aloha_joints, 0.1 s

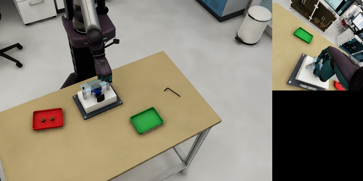R joints 11 12 4 119 14 14 -18, 508 -32 154, -1 1 -100, 100 -3 -1, 0, tips 18 36 105, 19 55 107, 7 45 63, -10 43 56, -22 41 51. Torso joints 671. Base. Camera 1347 -325 1255, -52 29 -80, 43 90 5
[0.192, 0.204, 0.063, 2.072, 0.237, 0.236, -0.310, 0.00, 0.018, 0.036, 0.105, 0.019, 0.055, 0.107, 0.007, 0.045, 0.063, -0.010, 0.043, 0.056, -0.022, 0.041, 0.051, 0.671, 0.000, 0.000, 0.000]

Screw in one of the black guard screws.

[-0.253, 0.205, -0.331, 2.089, -0.260, 0.241, 0.464, 0.00, 0.018, 0.044, 0.102, 0.021, 0.046, 0.102, 0.007, 0.045, 0.063, -0.010, 0.043, 0.056, -0.021, 0.041, 0.052, 0.671, 0.000, 0.000, 0.000]
